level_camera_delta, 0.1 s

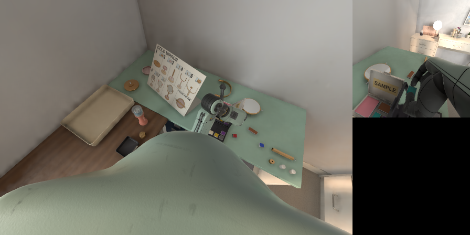R 322 591 334, 25 87 41, 88 -3 -48, 9, tips 22 36 129, 24 74 131, 8 54 76, -13 51 67. Base. Camera 719, 0 88 48, 100 0 0

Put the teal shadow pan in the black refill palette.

R471538475498502502491t500505498i501494497m500499501r500500500 B500500500
